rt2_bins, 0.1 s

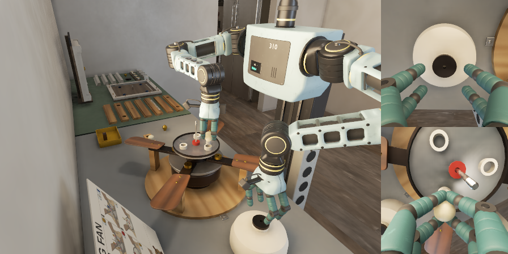R 360 27 207, 0 0 -100, -58 -81 0, 0, tips 20 -3 129, 19 7 130, -19 6 131, -19 -5 130. L 352 322 126, 0 0 -100, -1 -100 0, 54, tips 19 35 131, 19 -35 131, -19 -35 131, -19 35 131. Base. Camera 744 684 631, -38 -80 -46, -90 43 -1

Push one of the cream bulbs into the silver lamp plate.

0 128 128 126 128 128 128 255 128 128 128 128 128 128 128 128 128 128 128 128 128 128 128 128 128 128 133 128 128 128 128 128 128 128 128 128 128 128 128 128 128 128
